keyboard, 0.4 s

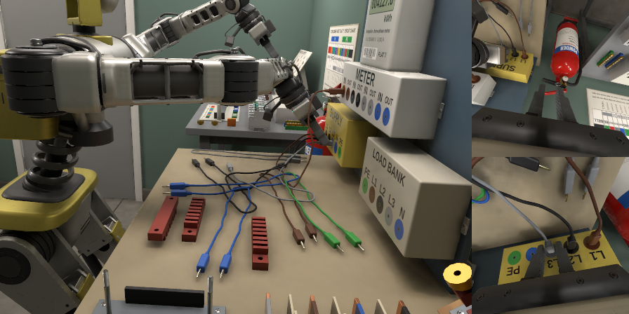R 238 247 900, 63 78 -3, 3 1 100, 22. L 130 68 1096, 64 77 -2, 4 0 100, 21. Base. Camera 334, 1 32 95, 100 -4 0

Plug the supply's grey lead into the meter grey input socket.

R> a9 r10
